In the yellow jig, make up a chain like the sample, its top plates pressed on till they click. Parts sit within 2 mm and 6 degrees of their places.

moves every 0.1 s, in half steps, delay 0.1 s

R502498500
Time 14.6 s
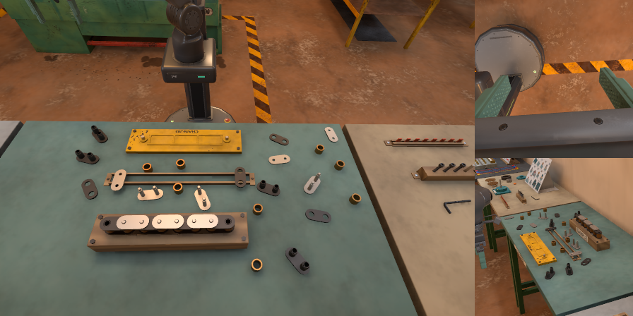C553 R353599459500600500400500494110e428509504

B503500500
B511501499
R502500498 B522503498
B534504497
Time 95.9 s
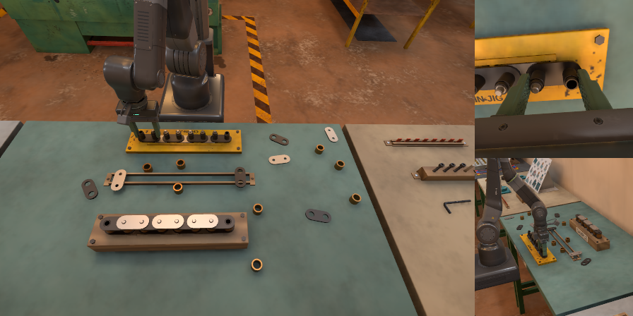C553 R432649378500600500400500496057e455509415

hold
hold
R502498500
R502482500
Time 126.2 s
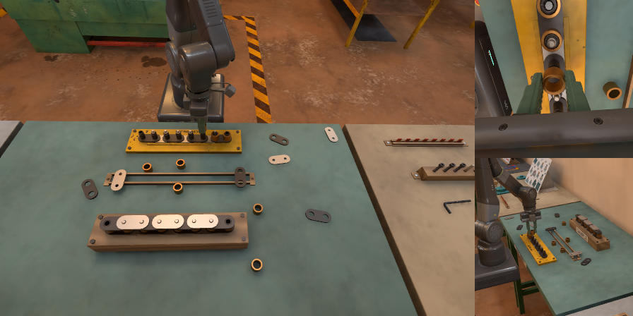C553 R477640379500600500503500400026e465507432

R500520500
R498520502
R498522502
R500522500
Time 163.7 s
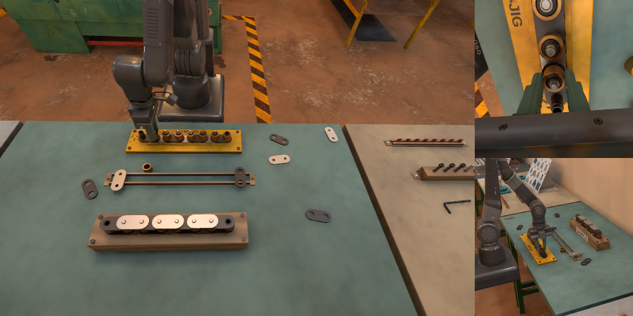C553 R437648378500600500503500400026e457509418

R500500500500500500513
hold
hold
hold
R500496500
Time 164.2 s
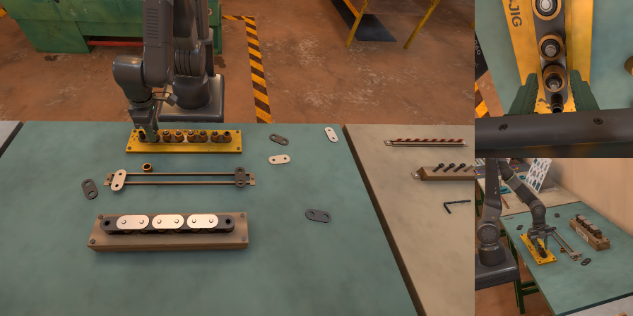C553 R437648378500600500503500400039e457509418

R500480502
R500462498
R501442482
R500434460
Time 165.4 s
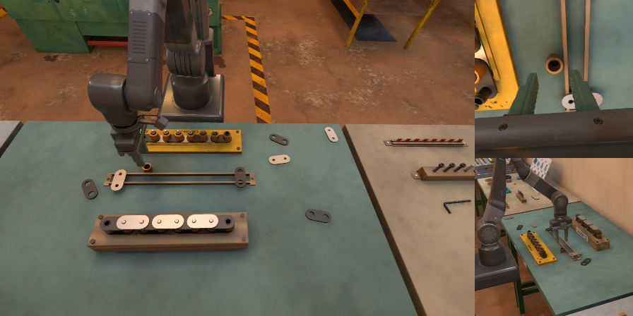C553 R437642349500600501503501400039e457512405

hold
hold
R500512502
R500528502
R500538502
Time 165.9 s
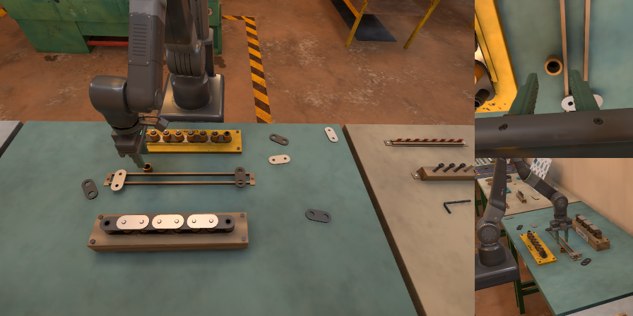C553 R436644349500600500503500400039e457513403

R500542502
R500536502
R500524502
R500510502
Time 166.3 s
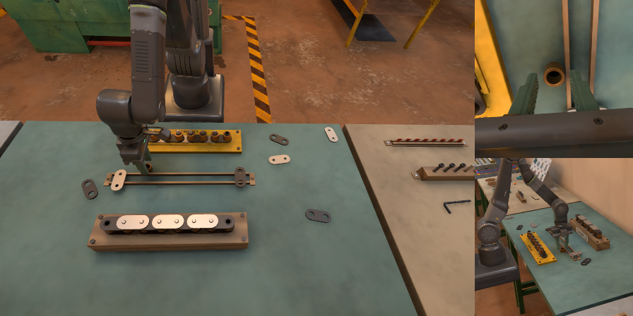C553 R436652349500600500503500400039e456516395

R502502502
hold
R500500502500500500461
hold
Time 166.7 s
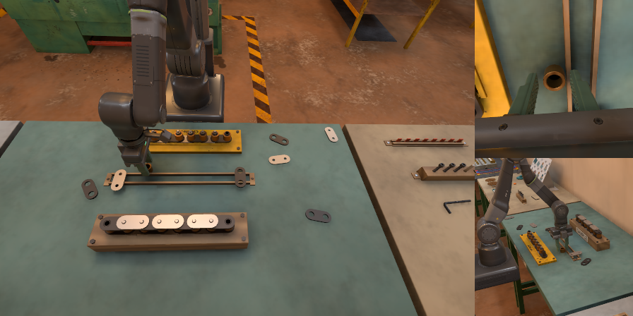C553 R436654349500600500503500400039e456517394

R500498500
hold
hold
hold
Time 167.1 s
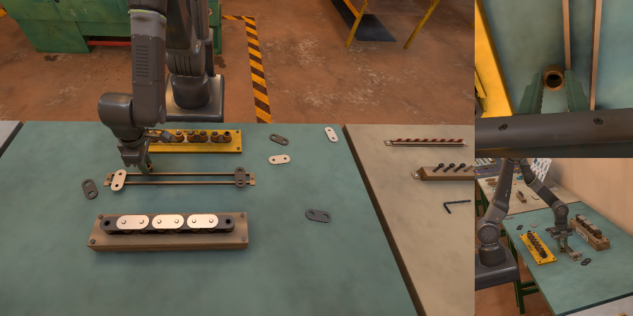C553 R436654349500600500503500400026e456517394

R500484502
R500466502
R499444506
R498428514
R490426537
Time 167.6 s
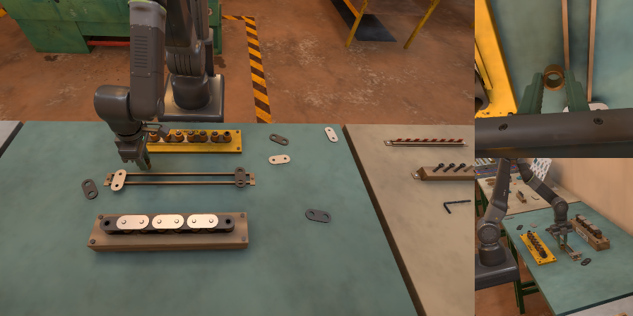C553 R436647349500600500503500400026e456514400

R482436560
R475458579
R470480586
R470494586
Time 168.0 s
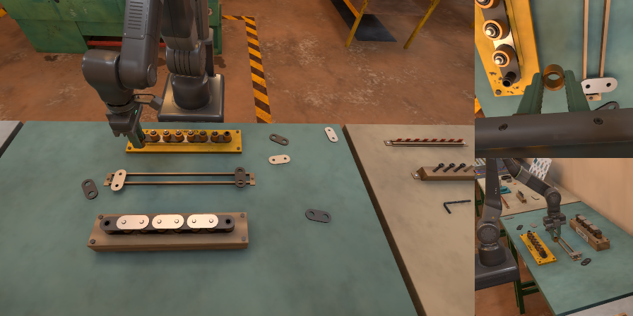C553 R433634361500600500503500400026e457508420

R476502577
R483512554
R492520527
R496516510
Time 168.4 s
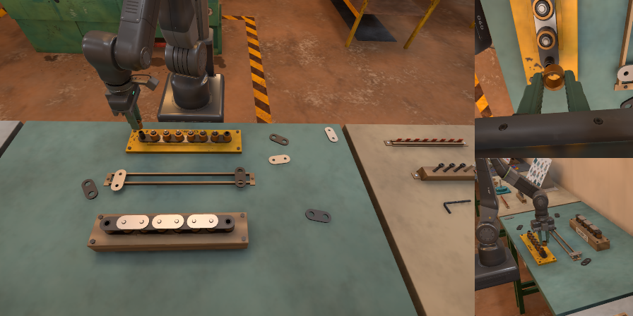C553 R427634377500600500503500400026e457507430

hold
hold
hold
R500508500
R500518500
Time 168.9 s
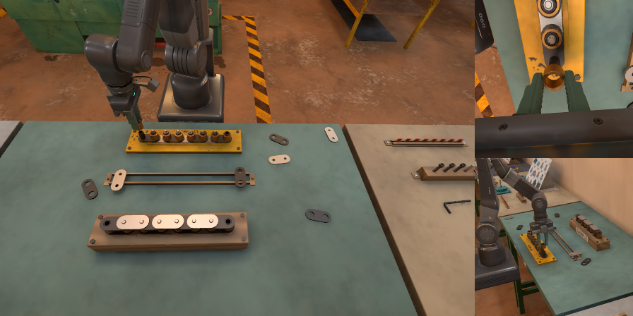C553 R427636378500600500503500400026e457507429

R500522500
R500520500
R500520500
R500520500
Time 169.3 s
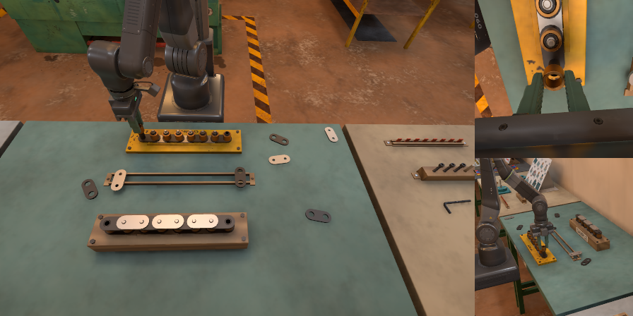C553 R427641378500600500503500400026e455507424

R500522500
R500522502
R500520500
R502516502
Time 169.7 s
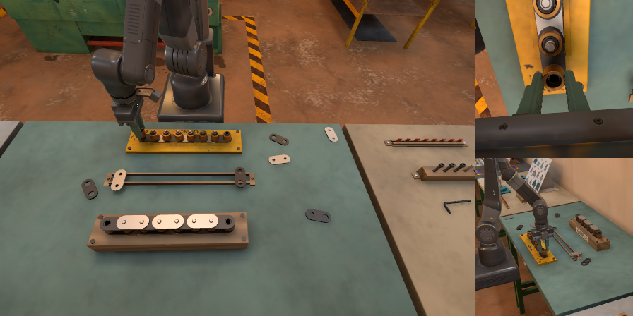C553 R427646378500600500503500400026e454509419

R502510502
hold
hold
hold
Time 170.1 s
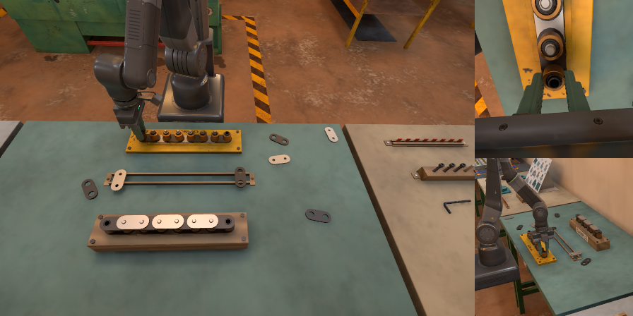C553 R427648378500600500503500400026e453509416

R500500500500500500514
hold
hold
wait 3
R500488500
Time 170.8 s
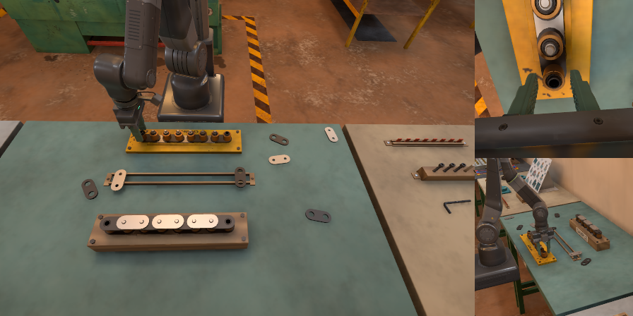C553 R427648378500600500503500400040e453509416

R500470500
R509450497
R526434492
R550442480500502500500
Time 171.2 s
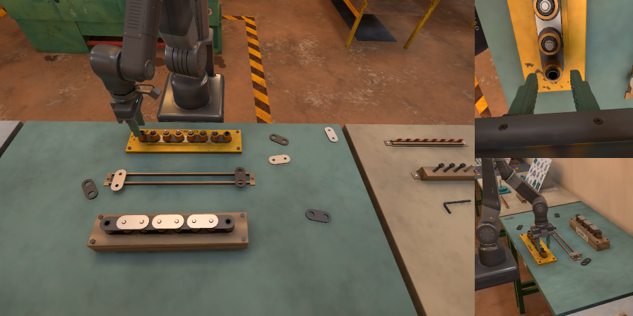C553 R428640377500600500503500400040e455508423

R579472464500504500500
R597494453500504500506
R603502452500504498500
R605504452500506498500
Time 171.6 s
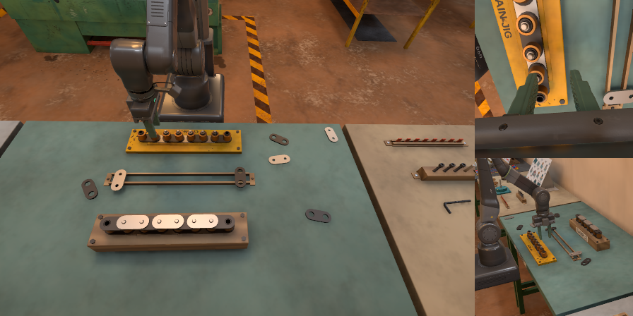C553 R445634369499600500501500400040e460507430

R605504452
R605504452500504498500
R603502452498506498500
R603502452
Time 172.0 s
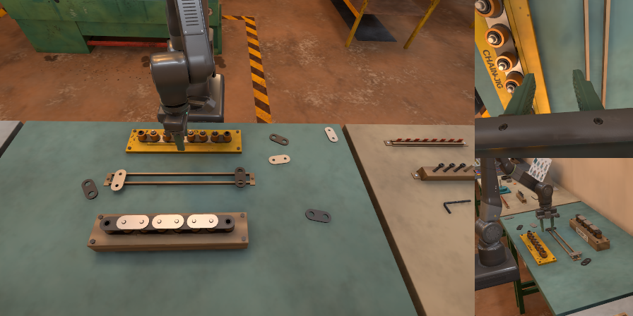C553 R468635359499600500497500400046e465508422

R603504454500504498500
R603504454500506498500
R603504452
R603504452500504498500
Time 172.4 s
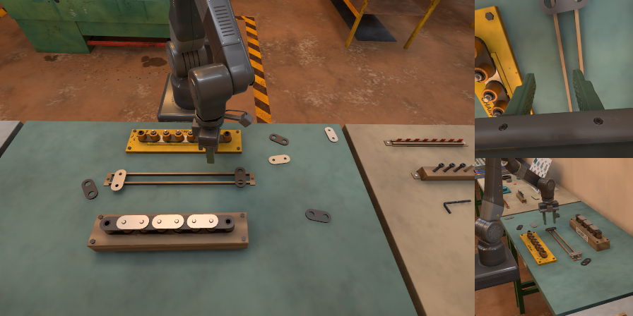C553 R490635348499600500493500400046e473511413

R603504452500504498500
R603502454500506498500
R603502454
R603502454498504500500
